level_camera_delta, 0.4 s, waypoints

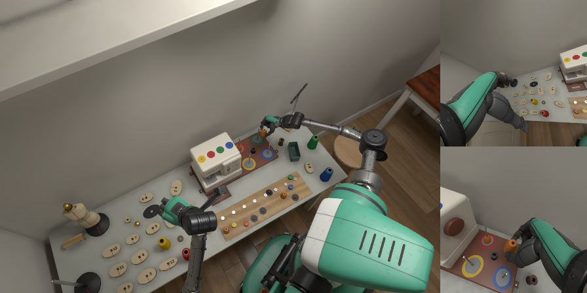R 184 1305 799, -36 91 -19, -47 0 88, 15, tips 15 25 124, 15 66 125, 7 45 62, -10 42 56, -22 42 51. L -145 890 249, 0 100 0, 79 0 -62, 96, tips 15 12 123, 21 -106 124, 4 -106 125, -13 -107 122, -28 -104 102. Base. Camera 1507, -3 88 48, 100 4 0

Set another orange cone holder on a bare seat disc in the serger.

R483528557501499500486t501516495i503485495m500500500r500500500l501499501 L500501500500500500500 B500500500
